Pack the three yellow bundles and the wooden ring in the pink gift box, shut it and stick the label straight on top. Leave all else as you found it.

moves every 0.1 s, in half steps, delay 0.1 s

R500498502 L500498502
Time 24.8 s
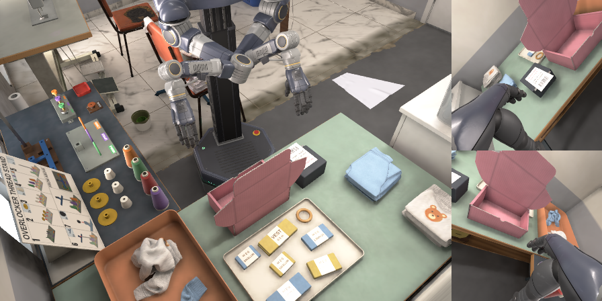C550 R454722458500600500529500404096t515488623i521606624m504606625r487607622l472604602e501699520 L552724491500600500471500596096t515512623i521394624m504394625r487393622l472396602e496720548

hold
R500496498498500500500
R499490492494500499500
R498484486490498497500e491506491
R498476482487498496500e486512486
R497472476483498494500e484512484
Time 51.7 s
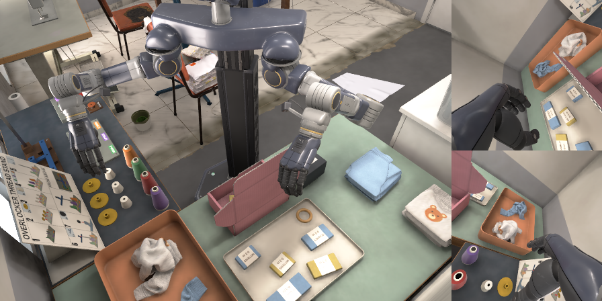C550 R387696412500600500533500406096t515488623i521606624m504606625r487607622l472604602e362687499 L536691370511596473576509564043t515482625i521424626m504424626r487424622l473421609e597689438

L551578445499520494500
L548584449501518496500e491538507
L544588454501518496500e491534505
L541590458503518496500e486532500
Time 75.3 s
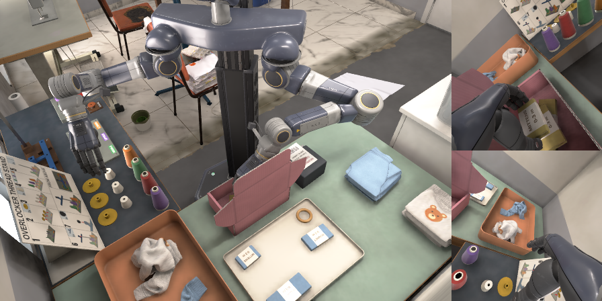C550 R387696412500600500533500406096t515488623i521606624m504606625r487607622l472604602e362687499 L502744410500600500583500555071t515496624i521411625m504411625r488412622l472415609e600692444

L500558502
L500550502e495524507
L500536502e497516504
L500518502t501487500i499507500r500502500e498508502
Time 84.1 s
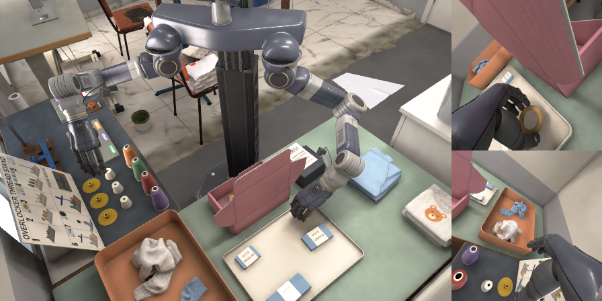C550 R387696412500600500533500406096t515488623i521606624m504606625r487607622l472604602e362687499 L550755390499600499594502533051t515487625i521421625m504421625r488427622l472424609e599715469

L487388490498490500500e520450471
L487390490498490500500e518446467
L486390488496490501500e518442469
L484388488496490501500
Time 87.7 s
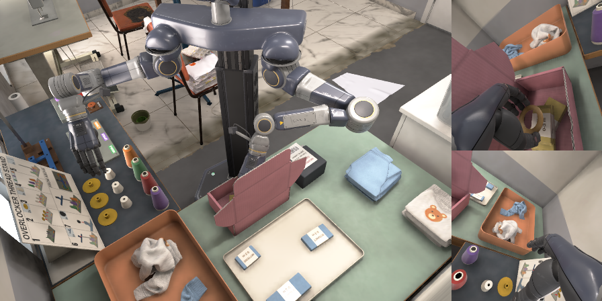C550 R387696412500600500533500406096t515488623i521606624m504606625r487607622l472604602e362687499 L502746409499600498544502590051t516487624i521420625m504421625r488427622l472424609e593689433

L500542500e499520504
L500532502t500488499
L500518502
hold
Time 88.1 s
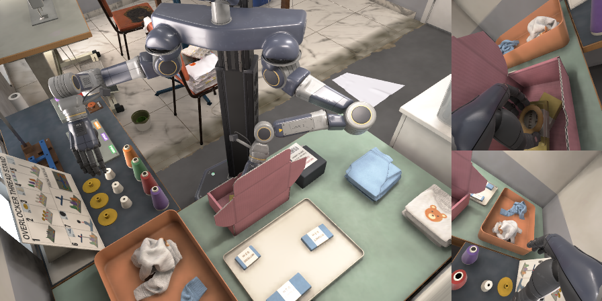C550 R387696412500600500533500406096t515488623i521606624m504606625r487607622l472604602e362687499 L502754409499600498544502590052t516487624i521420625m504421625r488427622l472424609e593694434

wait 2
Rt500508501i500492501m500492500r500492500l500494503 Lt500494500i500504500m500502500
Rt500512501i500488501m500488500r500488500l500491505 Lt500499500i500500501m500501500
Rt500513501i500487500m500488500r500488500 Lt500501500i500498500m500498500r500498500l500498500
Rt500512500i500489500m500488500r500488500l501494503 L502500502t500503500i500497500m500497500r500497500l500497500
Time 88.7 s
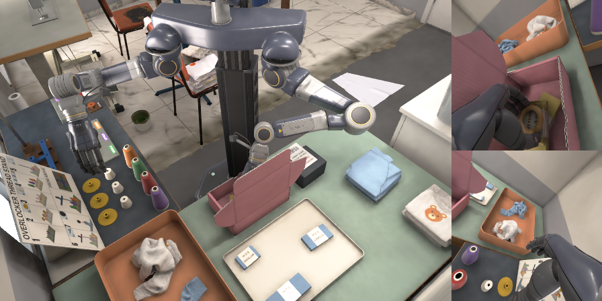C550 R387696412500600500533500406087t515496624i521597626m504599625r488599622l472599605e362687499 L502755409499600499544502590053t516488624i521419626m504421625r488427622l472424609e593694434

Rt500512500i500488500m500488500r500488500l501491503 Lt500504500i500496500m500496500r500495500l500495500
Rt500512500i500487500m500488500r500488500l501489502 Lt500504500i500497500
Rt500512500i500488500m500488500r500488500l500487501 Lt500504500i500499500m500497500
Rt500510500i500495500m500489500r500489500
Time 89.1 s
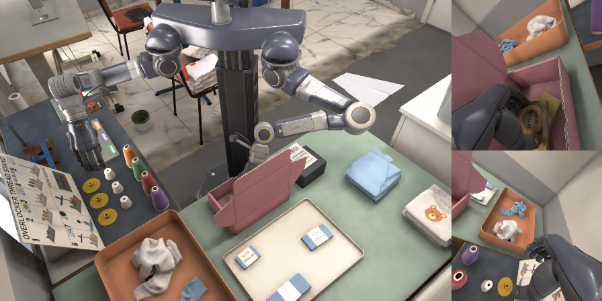C550 R387696412500600500533500406057t515511624i521581625m504583625r488583622l473587610e362687499 L502755409499600499544502590060t516491624i521415626m504417625r488422622l472420609e593694434

Rt500503500i500495500m500495500r500495500l499493499 Lm500499500
Rt500502500m500497500r500497500l500497500
Ri500499500l500497500
Rt501512498i500495499m500496499l500499500
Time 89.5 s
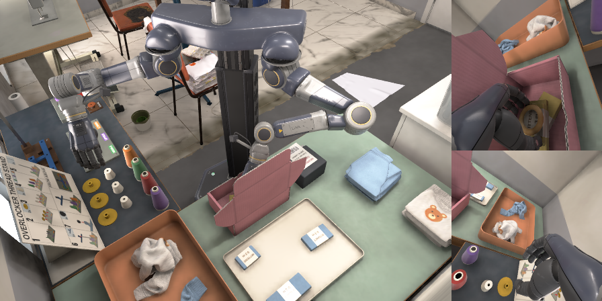C550 R387696412500600500533500406040t515519625i521573625m504574625r488574622l472576609e362687499 L502755409499600498544502590063t516493624i521415626m504415625r488422622l472419609e593694434

Rt500503500i500498500m500499500
Rt500510498i500494499m500497499
Rt499496501i500502501m500501501
R502496502m500501500 L500498502
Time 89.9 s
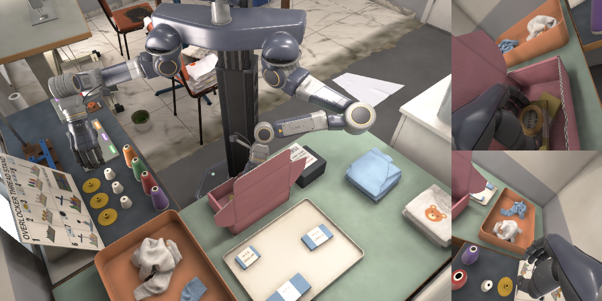C550 R387696412500600500533500406029t515526624i521569625m504571625r488573622l472575609e362687499 L502755409499600498544502590063t516493624i521415626m504415625r488422622l472419609e593694434

R504496497499500496500t500494501 L500490502
R509496489503502490500i500501500 L500474502
R516496480504504481500 L500454500t500499500r500493500l500494500
R524492469505506473500 L498434500e498460484
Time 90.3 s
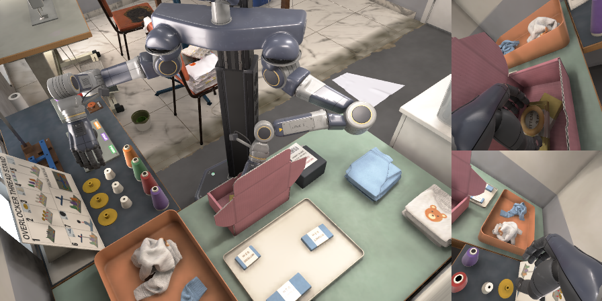C550 R388696411503600501532500405035t515522625i521572626m504572625r488573622l472575609e362687498 L502752409499600498544502590063t516493624i521415626m504415625r488422622l472419609e593693434

R529488460504508467500 L486422502t499498500e486456470
R534484453504510465500 L472420502e470456456
R540482448504510467500 L462422501e453460448
R547478443504510467500 L458424499500498500500e449458446
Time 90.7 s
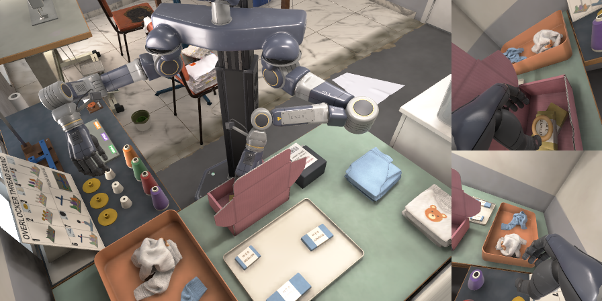C550 R395693402526596503526496404036t515521624i521572626m504572625r488573622l472575609e364688489 L499737409499600498544502590062t515492624i521415626m504415625r488415622l472413609e590684428

R555476440504512467500 L457424497498496500500
R558476436504514467500 L459422497496496501500
R562480433504514469500 L465422492494494501500
R566484431502514469500 L470424490492490503500e454452474
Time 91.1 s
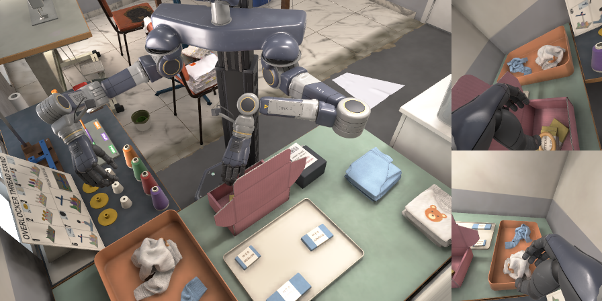C550 R406688389550587503517494402036t515521624i521572626m504572625r488573622l472575609e368689478 L489720408499600497542503591061t515492624i521415626m504415625r488415622l472413609e578675417

R559488440503512473500 L476434489492490503500e457456481
R545492456501510480500 L483452490494492501500e468464488
R527496474500506486500 L489472493496494501500e479480493
R513498490 L496488499
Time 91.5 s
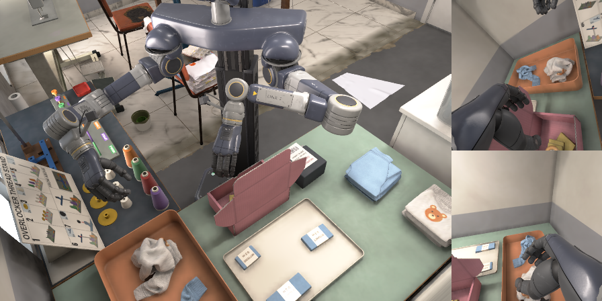C550 R419686375566575500507494400036t515521624i521572626m504572625r488573622l472575609e374690468 L484706406499600492536508593061t515492624i521415626m504415625r488415622l472413609e569666413

hold
hold
R501498504
hold
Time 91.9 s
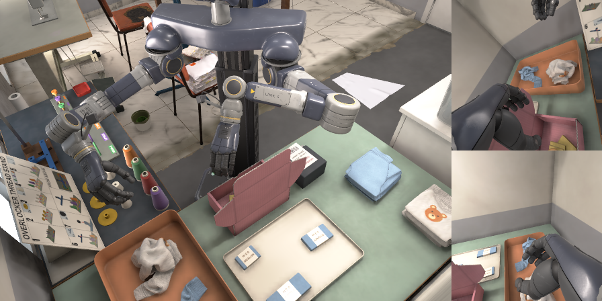C550 R421685374568573500506494400036t515521624i521572626m504572625r488573622l472575609e375690467 L483704405498600491535509593061t515492624i521415626m504415625r488415622l472413609e568665412

R501498504
hold
R501498504
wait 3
B499498503
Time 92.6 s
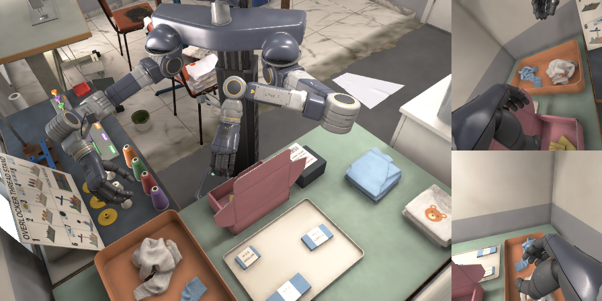C550 R420685374568573500506494400036t515521624i521572626m504572625r488573622l472575609e374690467 L483705405498600491535509593061t515492624i521415626m504415625r488415622l472413609e568665412

B496494512
B491487525
B487479537
B483472548
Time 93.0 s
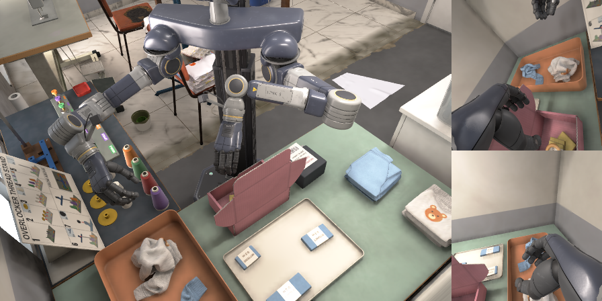C550 R425685373568574503511494401036t515521624i521572626m504572625r488573622l472575609e374690465 L486705408499600491530509595061t515492624i521415626m504415625r488415622l472413609e570665417

B480467558
B478462566
B477459572
B476458575
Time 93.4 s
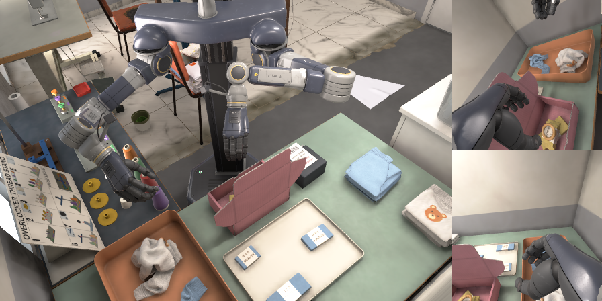C550 R439685377566574515529494404036t515521625i521572626m504572625r488573622l472575609e372691458 L492704421500600491512509599061t515492624i521415626m504415625r488415622l472413609e573665443

B476457576
B476458575
B477460571
B479464564
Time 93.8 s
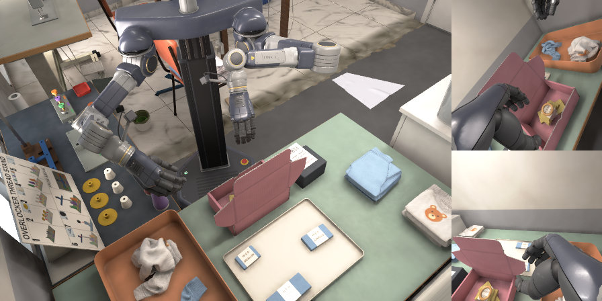C550 R455685383561573530550494414036t515521624i521572626m504572625r488573622l472575609e373690446 L498705439503600491489509599061t515492624i521415626m504415625r488415622l472413609e571665479

R500498502 B481468556
B484474547
B488481535
B493488522
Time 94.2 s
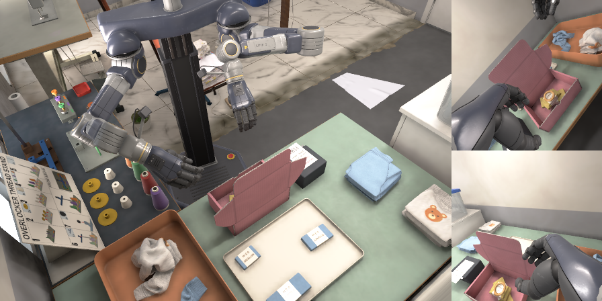C550 R466685389555573539563494423036t515521625i521572626m504572625r488573622l472575609e374690438 L498704451504600492474509596061t515492624i521415626m504415625r488415622l472413609e564665505

B497495510
hold
hold
hold
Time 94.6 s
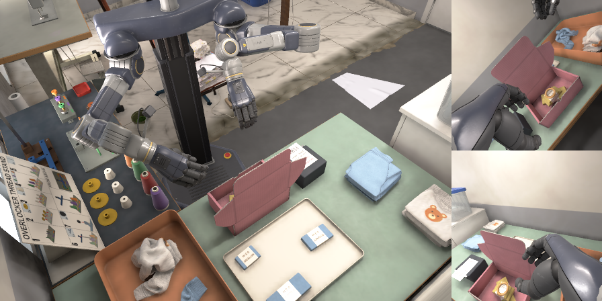C550 R468685390554573541565494424036t515521624i521572626m504572625r488573622l472575609e375690436 L499705453504600492471509595061t515492624i521415626m504415625r488415622l472413609e562665510

hold
hold
hold
hold
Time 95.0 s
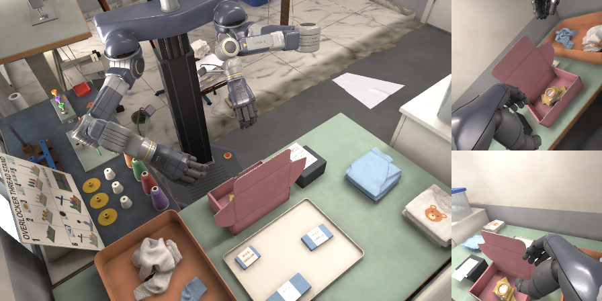C550 R468685391554573541565494424036t515521625i521572626m504572625r488573622l472575609e375690436 L499705453504600492471509595061t515492624i521415626m504415625r488415622l472413609e562665510

hold
R500502502 L500502502
R499514504e502516500 L498516502e500518500
R499532504e502534500 L498532502e500536500
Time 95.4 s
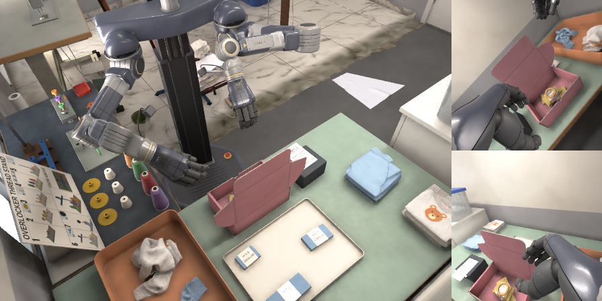C550 R468686390554573541565494424036t515521625i521572626m504572625r488573622l472575609e375691436 L499705453504600492471509595061t515492624i521415626m504415625r488415622l472413609e562665510

R500544502e502544500 L500544502e500546500
R500544500e504544499 L500544502e500546500
R500538502e504540499 L501540504e500542500
R501524504e504528497 L501524504e500530500
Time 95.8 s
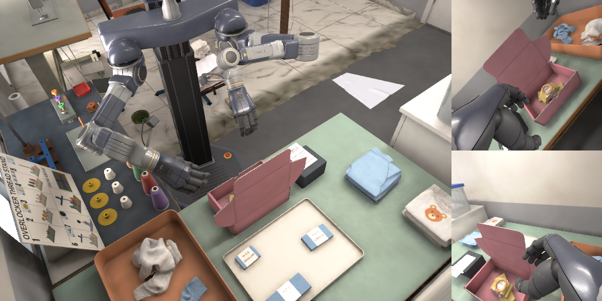C550 R468695390554573541565494424036t515521624i521572626m504572625r488573622l472575609e375699436 L499715453504600492471509595061t515492624i521415626m504415625r488415622l472413609e562674510

L500508502
hold
L498498502
hold
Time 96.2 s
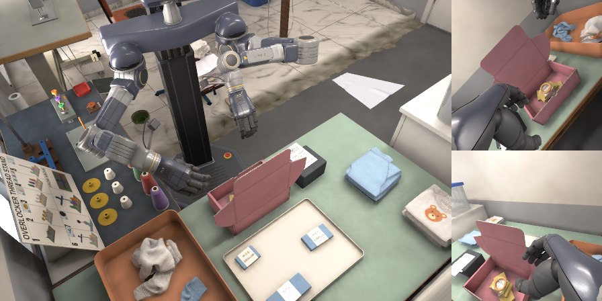C550 R468697391554573541565494424036t515521625i521572626m504572625r488573622l472575609e375703436 L499717453504600492471509595061t515492624i521415626m504415625r488415622l472413609e562677510

hold
Re496496501
Re484476500
Re474458501
Re472452504
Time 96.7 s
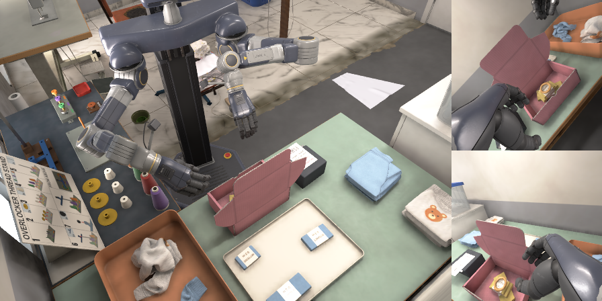C550 R468697391554573541565494424036t515521624i521572626m504572625r488573622l472575609e373701436 L499717453504600492471509595061t515492624i521415626m504415625r488415622l472413609e562678510

Re480458503
Re482458504
Re486462504
R498498502
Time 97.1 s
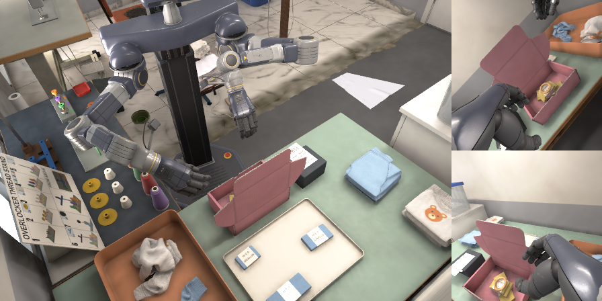C550 R468697391554573541565494424036t515521624i521572626m504572625r488573622l472575609e368691437 L499717453504600492471509595061t515492624i521415626m504415625r488415622l472413609e562677510

hold
hold
hold
R502498498502502498500 L498488482t500494500i500505500m500506500r500506500l501505500
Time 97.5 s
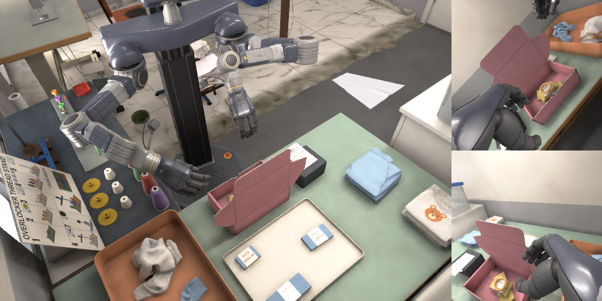C550 R468697390554573541565494424036t515521624i521572626m504572625r488573622l472575609e367688438 L499717453504600492471509595061t515492624i521415626m504415625r488415622l472413609e562678510

R505498491503502496500 L493474461t500488500i500512500m500512500r500512500l501511500
R506500483507502493500 L490460437t500493500i500508500m500508500r500507500l500506500
R507502477509504491500 L488450421498498498500t500495500i500502500m500501500r500505500l500504500e468474456
R510504470511506489500 L489442415t500499500i500503500m500503500r500503500e462464457
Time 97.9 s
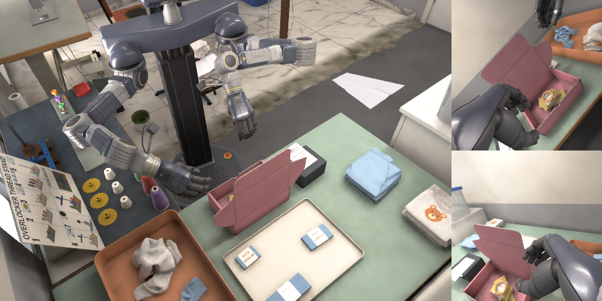C550 R469697388558570543564495423036t515521624i521572626m504572625r488573622l472575609e368690437 L497711443504600492471509595043t515483624i521425626m504425625r488424622l473422610e559676505

R512506466513506488500 L491440414498498498500t500497500l500503500
R515510464512506486500 L495438414498498498500m500501500
R519516461512508486500 L499438415498498498500t501492499i500504499m500502499
R519522461512508486500 L503440415498496498500t500498500i500501500m500501500e453474462
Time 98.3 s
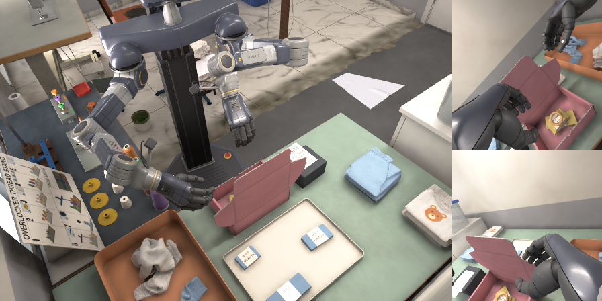C550 R472699379566560546560496420036t515521625i521572626m504572625r488573622l472575609e374694435 L495697423506599492469510595038t515480624i521428626m504427625r488427622l473425610e550669496

R520526465512506486500 L505444413i500499500e449472464
R519532473512506486500 L506448410496496499500
R518536484513508488500 L508456406496496499500
R517534492511508489500 L510468404496496499500t500501500
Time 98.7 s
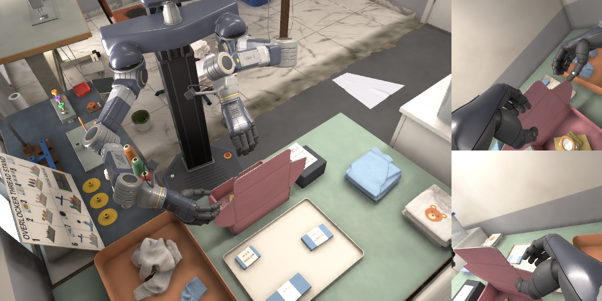C550 R476705372574548548555498417036t515521624i521572626m504572625r488573622l472575609e382699433 L496686403507599491467511594035t515478624i521428625m504428625r488427622l472425610e539663488

R514530498509506491500 L512482406496496499500
R510524501505504493500 L510496422496496499500
R506514503503502496500 L507504445
R504506503 L505504473496498501500
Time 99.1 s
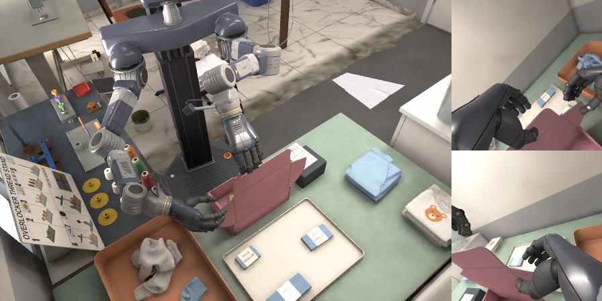C550 R479711371578540548552500415036t515521624i521572626m504572625r488573622l472575609e385705434 L498683384508599490465512593036t515479624i521427625m504428625r488427622l472425610e524663479

hold
R503498504500500500500
hold
hold
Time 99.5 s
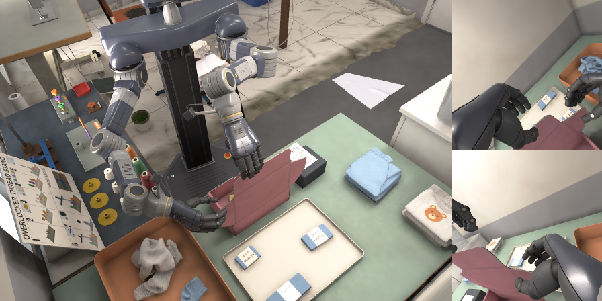C550 R480712371579539548552500414036t515521625i521572626m504572625r488573622l472575609e385706434 L498683382507599489464513592036t515479624i521427625m504428625r488427622l472425610e521664478

hold
R501498504
hold
L503498506
Le500494502
hold
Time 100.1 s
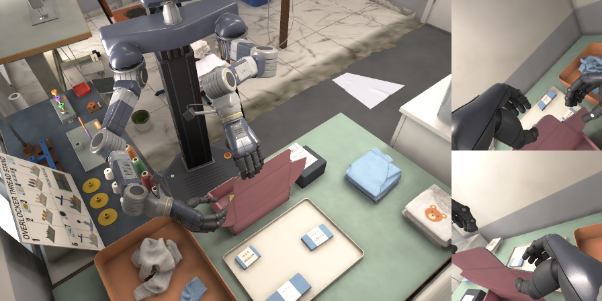C550 R480712371579539548552500414036t515521624i521572626m504572625r488573622l472575609e385706434 L498683382507599489464513592036t515479624i521427625m504428625r488427622l472425610e521664478

hold
R516504512t500506500i500494500m500496501r500495500l500495500e504498499 L499512504
R531512522 L499526506
R540518529t500505500i500494500m500495500r500495500l500495500 L499540510
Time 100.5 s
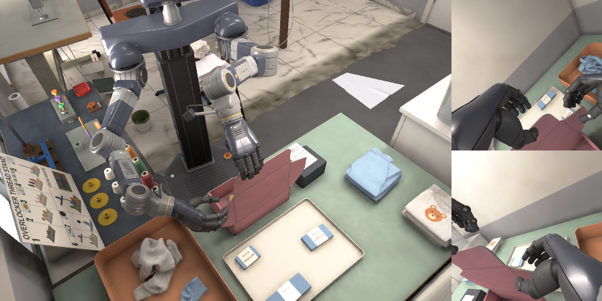C550 R482712372579539548552500415030t515524625i521569626m504570626r488570622l472572609e385706434 L498685382508599489464513592036t515479624i521427625m504428625r488427622l472425610e522663478

R544520531t500505500i500494500m500494500r500495500l500495500 L500546512
R540516529t500504500i500494500m500494500r500495500l500495500 L497542510
R531514522t500504500i500493500m500494500r500495500l500495500 L497528508
R518506514t500504500i500493500m500494500r500495500l500495500 L497514506
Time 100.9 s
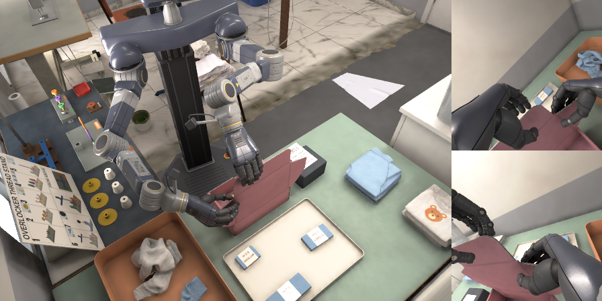C550 R490717377579539548552500415017t515530625i521561626m504563626r488564622l472566609e387710435 L498694384507599488464513592036t515479624i521427625m504428625r488427622l472425610e526668478

Rt500505500i500493500m500494500r500495500l500495500
Rt500505500i500493500m500494500r500494500l500495500
Rt500505500i500494499m500494499r500494500l501495500
Rt500505500m500494499r500494500l501495500
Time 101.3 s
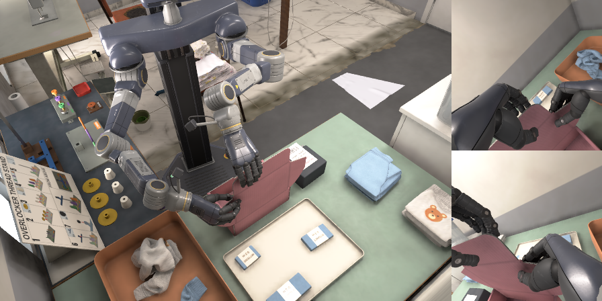C550 R492717378579539548552500414004t515536625i521554626m504555626r488557622l472559609e387710435 L497695384508599488464514592036t515479624i521427625m504428625r488427622l472425610e527669478

Rr500495500l500495500 L499498506
R500498502506500503500t500508497i499494498m500499499r500493500l500492500 L490500519498500498500
R500500502513500508500t501517493i499489496m500497498r500497499 L480502535494500497500
R501500504515500510500t503524490i499487495m500495497r501495498l501498499 L472510546491500493500e524496515
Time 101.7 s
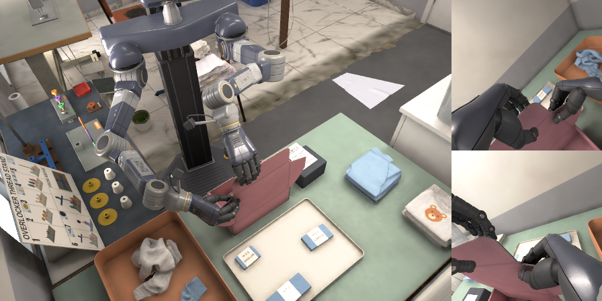C550 R492717378578539549552504415000t515537625i521550625m504552625r487552623l472552610e388710435 L496695386508599487464515592036t515479624i521427625m504428625r488427622l472425610e528669479

R500498502516500512500t503524490r501495498l501498499 L468520551489500491500i500501500
R502498500516500512500i499491496m500497498r501496498 L468534549487500492500i500503500
R504498497515502510500i499494497m501498499r501495498l501499499e517472492 L473550544487500492500i500505500
Rl501498499 L480564533489500491500i500506500
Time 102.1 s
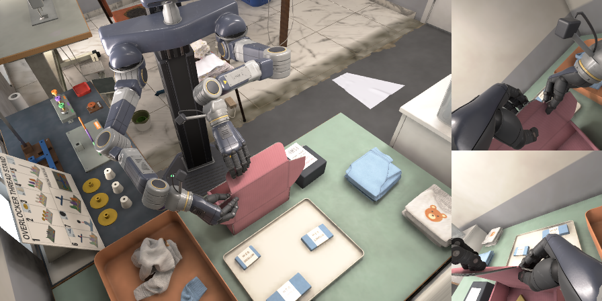C550 R492717379574539554552517416000t514534625i521546624m504551624r487553623l472552610e390705433 L490700396515596477465527590039t515479624i521424626m504426625r488427622l472425610e533669482

Ri499496498m500499499r501494497 L487568522491500491500i500506499m499502500
Rl501498499 L494562513491500493500i500505499e501520496
Rm500498499 L497550506493500495500e504520497
Rr501494497 L501530504497502496500i500505499e499516496
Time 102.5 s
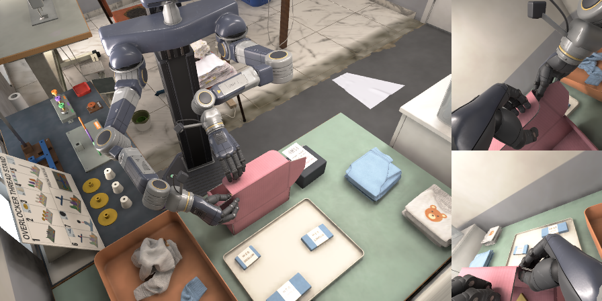C550 R492717378574539555551520416000t514536625i521547624m504552624r487554623l472554610e391703433 L487711399520593468467537587037t515479624i521427625m503427626r488427622l472425610e535673482

Rt505526489i499494498 L500510502e500508498
R501498504496500497500 L502484500504500503500e498492500
R499498504489500493500 L504460497509498507500i500498501m501502500
R499498506487500492500t505524490i499492497 L509434491513500508500i500496501
